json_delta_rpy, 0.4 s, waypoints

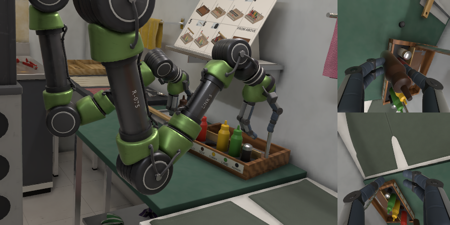R 532 -225 226, 24 -6 -97, -94 24 -24, 39, tips 0 -28 145, 12 27 146, -12 27 146. L 549 166 158, 35 9 -93, 90 23 36, 35, tips 0 25 145, 12 -27 147, -12 -27 146. Base. Camera -210 -881 532, 53 80 -28, 84 -53 10

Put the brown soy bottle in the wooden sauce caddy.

{"right": {"position": {"x": -0.1, "y": -0.2, "z": 0.0}, "thumb": {"thumb_x": 0.0, "thumb_y": 0.5, "thumb_z": 0.0}, "index": {"index_x": 0.0, "index_y": -0.5, "index_z": -0.1}}, "left": {"position": {"x": 36.1, "y": -76.9, "z": -0.6}, "rotation": {"roll": 0.2, "pitch": 0.1, "yaw": -3.8}, "grip": 0.16, "thumb": {"thumb_x": 0.0, "thumb_y": -11.0, "thumb_z": -3.5}, "index": {"index_x": 0.0, "index_y": 10.0, "index_z": -3.3}, "middle": {"middle_x": 0.0, "middle_y": 11.2, "middle_z": -2.7}}, "base": {"forward": 0.0, "left": 0.2, "turn_left": 0.0}}
